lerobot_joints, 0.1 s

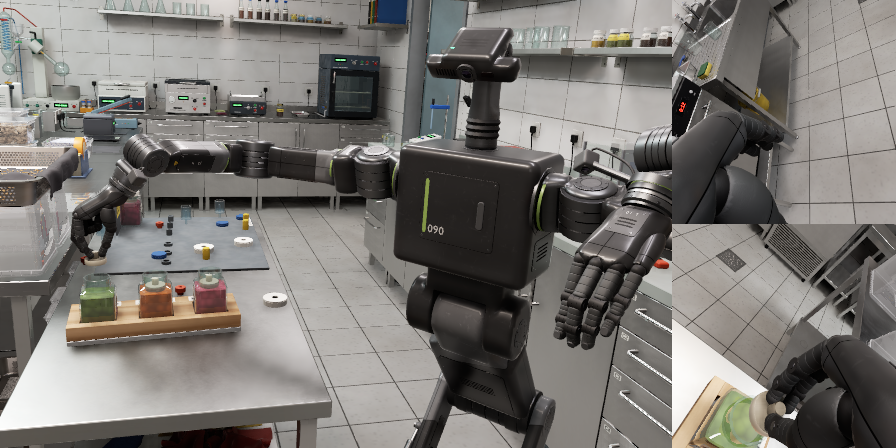R joints 76 84 -68 86 -115 67 -140, 466 -606 185, 1 0 -100, 82 -58 1, 6, tips 16 36 124, 24 57 126, 6 57 125, -10 42 58, -21 41 53. L joints 74 77 -40 118 86 -87 24, 399 337 305, 0 0 -100, -97 25 0, 96, tips 15 12 123, 21 -106 124, 4 -106 125, -13 -107 122, -28 -104 102. Torso joints 332. Base. Camera 1111 480 585, -78 -57 -26, -60 79 5
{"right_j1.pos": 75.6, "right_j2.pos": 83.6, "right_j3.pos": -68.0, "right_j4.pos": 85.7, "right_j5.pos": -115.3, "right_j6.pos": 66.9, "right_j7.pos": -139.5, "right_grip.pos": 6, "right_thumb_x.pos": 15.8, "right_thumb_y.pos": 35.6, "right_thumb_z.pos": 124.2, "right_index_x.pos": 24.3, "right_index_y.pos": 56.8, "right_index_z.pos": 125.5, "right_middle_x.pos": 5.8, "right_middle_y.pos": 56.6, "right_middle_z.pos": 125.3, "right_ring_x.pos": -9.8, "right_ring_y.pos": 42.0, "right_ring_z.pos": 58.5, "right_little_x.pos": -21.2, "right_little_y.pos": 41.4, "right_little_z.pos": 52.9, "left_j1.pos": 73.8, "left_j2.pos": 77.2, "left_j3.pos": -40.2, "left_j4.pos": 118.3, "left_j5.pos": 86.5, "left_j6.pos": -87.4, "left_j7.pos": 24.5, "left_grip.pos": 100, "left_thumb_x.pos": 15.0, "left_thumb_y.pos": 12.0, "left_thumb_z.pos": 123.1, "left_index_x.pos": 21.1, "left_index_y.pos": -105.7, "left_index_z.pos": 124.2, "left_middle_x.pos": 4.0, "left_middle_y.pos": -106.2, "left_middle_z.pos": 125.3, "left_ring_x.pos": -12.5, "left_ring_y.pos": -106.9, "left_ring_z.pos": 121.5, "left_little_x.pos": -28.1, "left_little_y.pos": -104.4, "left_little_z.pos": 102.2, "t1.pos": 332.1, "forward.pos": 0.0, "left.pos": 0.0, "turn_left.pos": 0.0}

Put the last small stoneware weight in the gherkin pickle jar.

{"right_j1.pos": 73.8, "right_j2.pos": 83.9, "right_j3.pos": -68.9, "right_j4.pos": 86.4, "right_j5.pos": -115.8, "right_j6.pos": 64.5, "right_j7.pos": -137.9, "right_grip.pos": 0, "right_thumb_x.pos": 16.8, "right_thumb_y.pos": 41.8, "right_thumb_z.pos": 122.4, "right_index_x.pos": 23.1, "right_index_y.pos": 52.3, "right_index_z.pos": 123.9, "right_middle_x.pos": 5.8, "right_middle_y.pos": 54.4, "right_middle_z.pos": 124.3, "right_ring_x.pos": -9.9, "right_ring_y.pos": 41.9, "right_ring_z.pos": 58.4, "right_little_x.pos": -20.8, "right_little_y.pos": 41.4, "right_little_z.pos": 53.1, "left_j1.pos": 73.8, "left_j2.pos": 77.3, "left_j3.pos": -40.2, "left_j4.pos": 118.3, "left_j5.pos": 86.5, "left_j6.pos": -87.4, "left_j7.pos": 24.5, "left_grip.pos": 100, "left_thumb_x.pos": 15.0, "left_thumb_y.pos": 12.0, "left_thumb_z.pos": 123.1, "left_index_x.pos": 21.1, "left_index_y.pos": -105.7, "left_index_z.pos": 124.2, "left_middle_x.pos": 4.0, "left_middle_y.pos": -106.2, "left_middle_z.pos": 125.3, "left_ring_x.pos": -12.6, "left_ring_y.pos": -106.9, "left_ring_z.pos": 121.5, "left_little_x.pos": -28.2, "left_little_y.pos": -104.4, "left_little_z.pos": 102.2, "t1.pos": 332.1, "forward.pos": -0.1, "left.pos": 0.1, "turn_left.pos": 0.0}
